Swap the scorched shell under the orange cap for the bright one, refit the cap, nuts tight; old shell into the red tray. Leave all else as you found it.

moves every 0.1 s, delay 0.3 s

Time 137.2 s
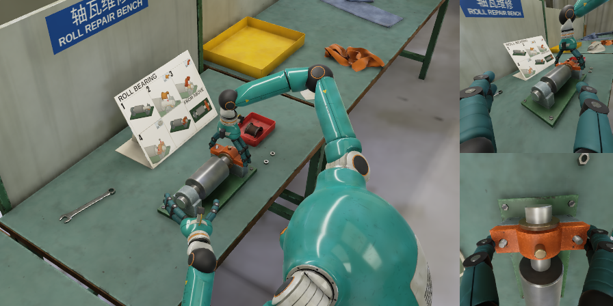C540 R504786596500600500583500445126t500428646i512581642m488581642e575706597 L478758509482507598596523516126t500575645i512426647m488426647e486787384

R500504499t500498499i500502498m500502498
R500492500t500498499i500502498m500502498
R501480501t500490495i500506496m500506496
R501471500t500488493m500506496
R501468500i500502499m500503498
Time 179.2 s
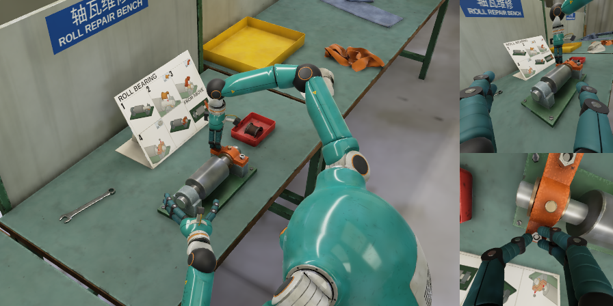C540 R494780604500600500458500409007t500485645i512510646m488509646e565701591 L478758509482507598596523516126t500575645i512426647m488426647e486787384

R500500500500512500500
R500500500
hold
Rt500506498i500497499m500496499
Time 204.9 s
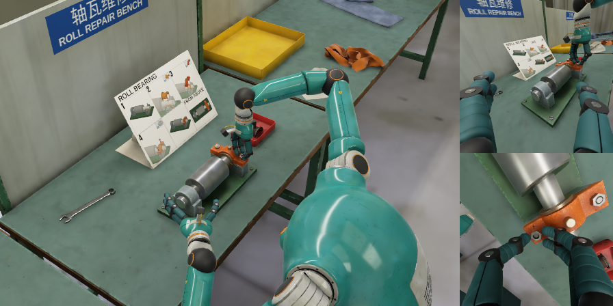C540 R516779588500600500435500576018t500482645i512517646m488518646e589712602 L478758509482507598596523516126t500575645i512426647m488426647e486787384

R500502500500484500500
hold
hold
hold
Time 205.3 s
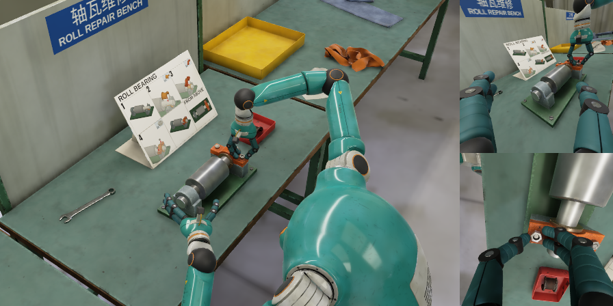C540 R516780588499600500404500526018t500482645i512517646m488518646e589712602 L478758509482507598596523516126t500575645i512426647m488426647e486787384

hold
Rt500504500i500496500m500496500
hold
Rt500504500i500496500
Rt500499500i500496500m500496500
Rt500498500i500496500m500496500
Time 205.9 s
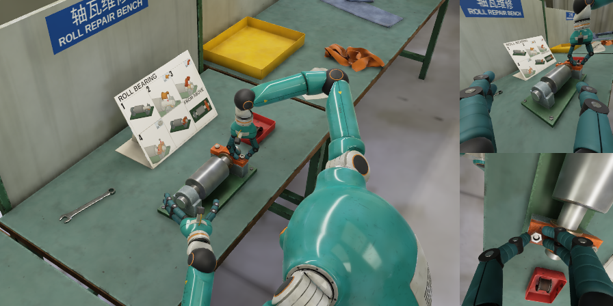C540 R516780588500600500403500525015t500483645i512516646m488516646e589712602 L478758509482507598596523516126t500575645i512426647m488426647e486787384

Ri500495500m500496500
Ri500501500m500496500
R500500500500501500500i500501500m500498500
R500500500500508500500t500504499i500497499m500499499
R500500500500518500500m500498499
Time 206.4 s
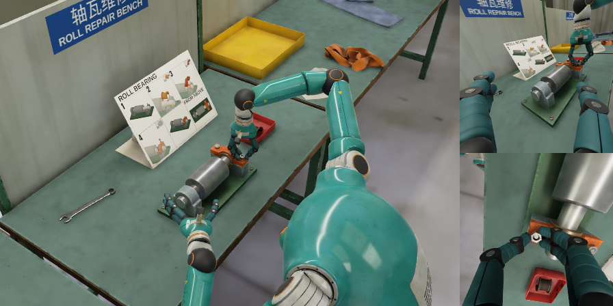C540 R516780588499600500403500525011t500482645i512511647m488511646e589712602 L478758509482507598596523516126t500575645i512426647m488426647e486787384

R500500500500534500500
R500500500500549500500t500504499i500496499m500497499
R500500500500556500500t500505498i500496498
R500500500500557500500t500506498i500495498m500496499
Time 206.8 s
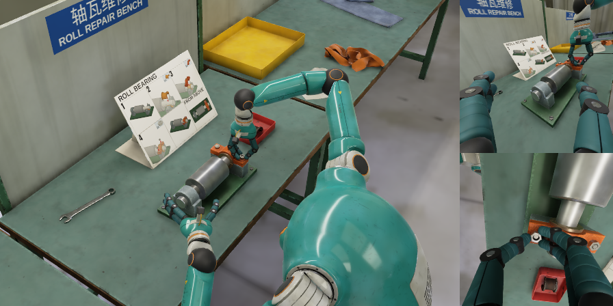C540 R516780588500600500410500543010t500483645i512511647m488510646e589712602 L478758509482507598596523516126t500575645i512426647m488426647e486787384

R500500500500557500500t500507498e500503501
R500500500500557500500t500507497i500494498m500495498
R500500500500557501500t500507497
R500500500500556501500t500508497i500493498m500494498
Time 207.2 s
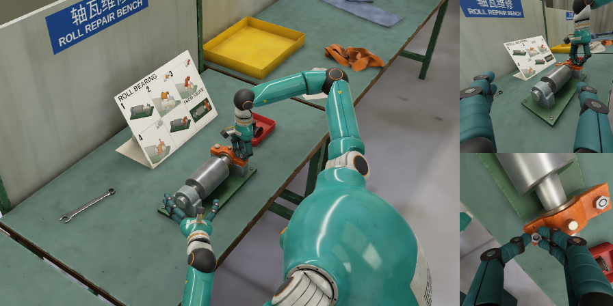C540 R516780588500600500470500595009t500484645i512510646m488510646e589712602 L478758509482507598596523516126t500575645i512426647m488426647e486787384

R500500500500557500500
R500500500500557500500
R500500500500557500500
R500500500500557501500
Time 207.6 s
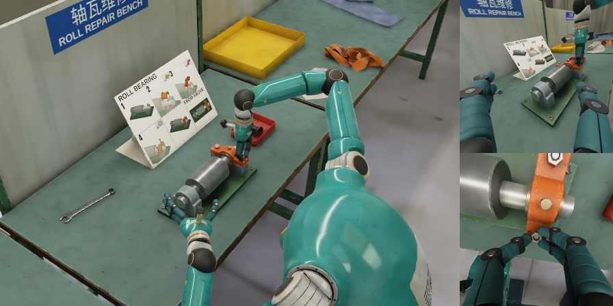C540 R516780588500600500551500586007t500485645i512509646m488509646e589712602 L478758509482507598596523516126t500575645i512426647m488426647e486787384

R500500500500557501500
R500500500500557500500
R500500500500557500500
R500500500500557500500e500502501
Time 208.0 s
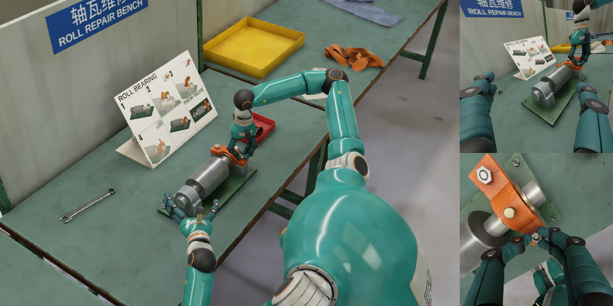C540 R516780588500600500598500518007t500485645i512509647m488509646e589711602 L478758509482507598596523516126t500575645i512426647m488426647e486787384

R500500500500557501500
R500500500500557501500
R500499500500557500500
R500499500499557500500
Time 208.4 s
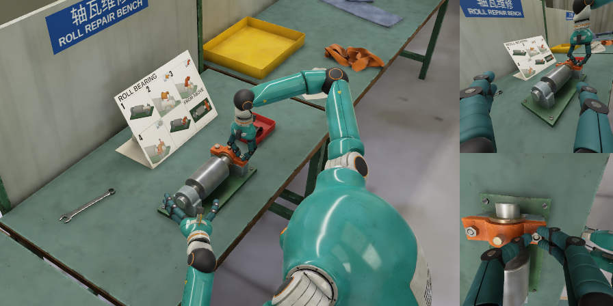C540 R516780589500600500579500438007t500485645i512509647m488509646e589712602 L478758509482507598596523516126t500575645i512426647m488426647e486787384

R500500500500557500500
R500500500500557501500
R500500500500557501500
R500499500500553500500
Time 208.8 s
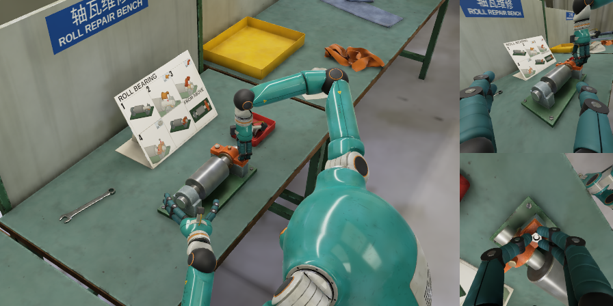C540 R516780588500600500506500400007t500485645i512509647m488509646e589711602 L478758509482507598596523516126t500575645i512426647m488426647e486787384

R499499500500533500500
R499499500500512500500
hold
hold
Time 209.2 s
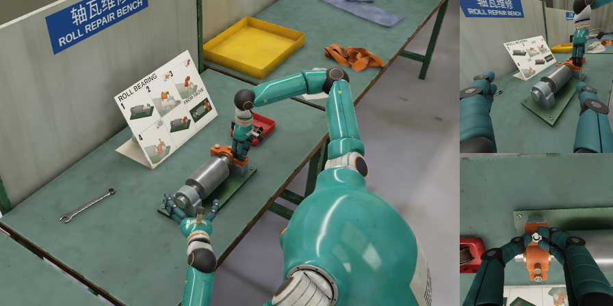C540 R516780588500600500434500425007t500485645i512509647m488509646e589710601 L478758509482507598596523516126t500575645i512426647m488426647e486787384

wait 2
R500499500t500504499i500497499m500497499
R500498500500499500500t500501500i500499500m500499500
R500496500500493500500t500499500i500502500m500502500
R500496500500483500500t500497500i500503500m500503500e501502501
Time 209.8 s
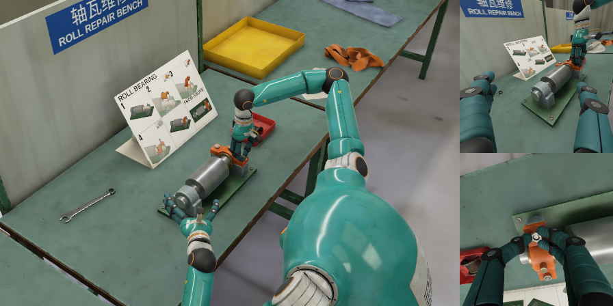C540 R516780588500600500431500428008t500484645i512509647m488509646e589710601 L478758509482507598596523516126t500575645i512426647m488426647e486787384

R500497500500466500500t500496500i500504500m500504500e501504502
R501500501500450499500t500497500i500507500m500507500
R500500501500442499500t500500499
R500500500500440500500t500501500
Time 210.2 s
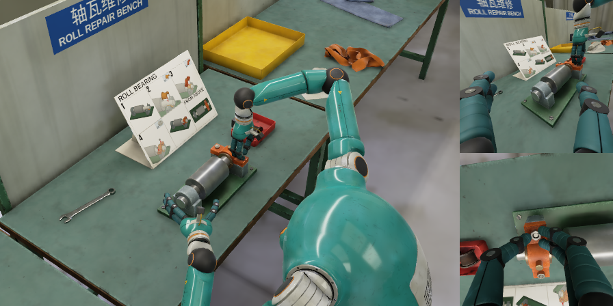C540 R516779588500600500453500412013t500482645i512512647m488512647e589711602 L478758509482507598596523516126t500575645i512426647m488426647e486787384

R500500499500440500500
R500500500500439500500
R500500500500439500500
R500500500500441500500
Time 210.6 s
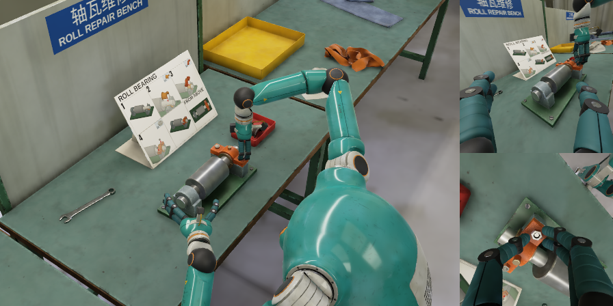C540 R516779588500600500537500407019t500481645i512517647m488517647e589711602 L478758509482507598596523516126t500575645i512426647m488426647e486787384

R500500500500441499500
R500500500501440499500
R500500500500439500500
R500500500500440500500e501503501
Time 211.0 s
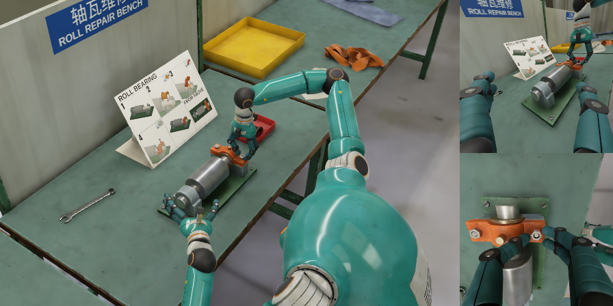C540 R516779588500600500596500471019t500482645i512518647m488518647e589711602 L478758509482507598596523516126t500575645i512426647m488426647e486787384

R500500500500440500500
R500500500500440500500
R500500500500440500500
R500500500500440500500
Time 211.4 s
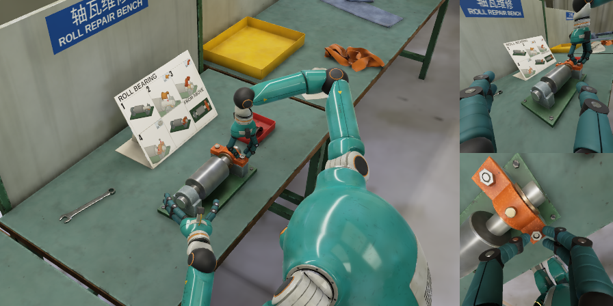C540 R516779589500600500583500556019t500482645i512518647m488518647e589711602 L478758509482507598596523516126t500575645i512426647m488426647e486787384

R500500500500439500500
R500500500500440499500
R500500500500440499500
R500500500500440500500e499503501
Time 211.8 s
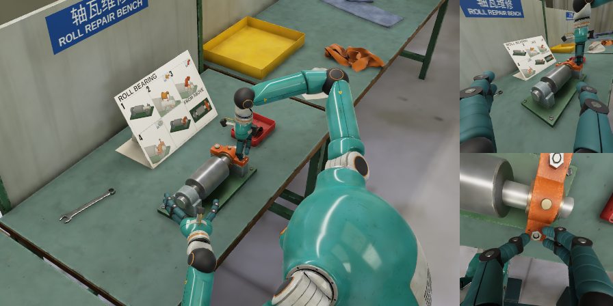C540 R516779589500600500507500600019t500482645i512518647m488518647e589711602 L478758509482507598596523516126t500575645i512426647m488426647e486787384

R500501500500440500500
R501503500500442500500
R500503500500454500500
R500503500500469500500
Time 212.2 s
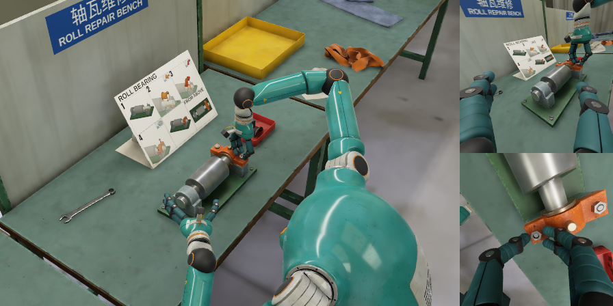C540 R516779589500600500427500568019t500482645i512518647m488518647e589712602 L478758509482507598596523516126t500575645i512426647m488426647e486787384

R499502500500483500500
R500501500
hold
hold
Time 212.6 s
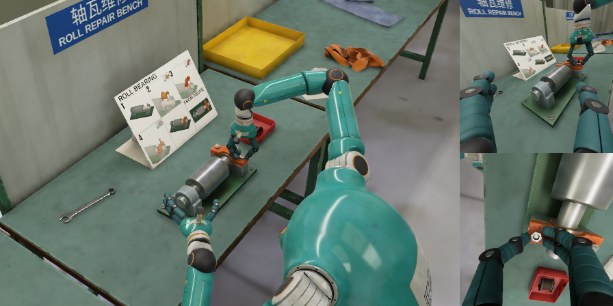C540 R516780588500600500403500524019t500482645i512518647m488517646e589712602 L478758509482507598596523516126t500575645i512426647m488426647e486787384

Rt500504500i500495500m500496500
R500500500500501500500t500505500i500494500
Rt500505500i500494500m500495500
Rt500499500i500494500m500495500
Rt500499499i500498499m500495500
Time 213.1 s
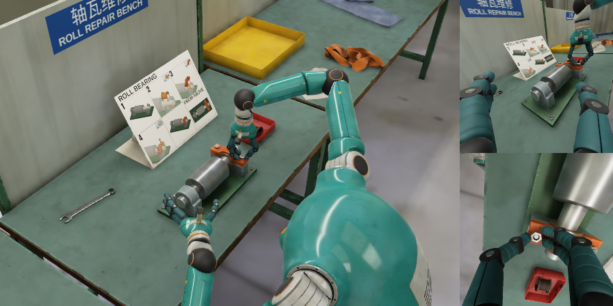C540 R516780588500600500403500524014t500484646i512514647m488515646e589712602 L478758509482507598596523516126t500575645i512426647m488426647e486787384

Ri500499499m500495500
Rt500502499i500498499m500499500
R500500500500501500500t500506499i500495499m500499499
R500500500500508500500t500508498i500493498m500497498
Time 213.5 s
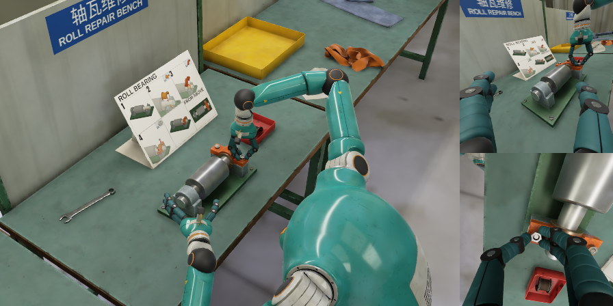C540 R516780588500600500403500525011t500483645i512512647m488510647e589712602 L478758509482507598596523516126t500575645i512426647m488426647e486787384

R500500500500518500500
R500500500500534500500m500496498
R500500500500549500500
R500500500500556500500
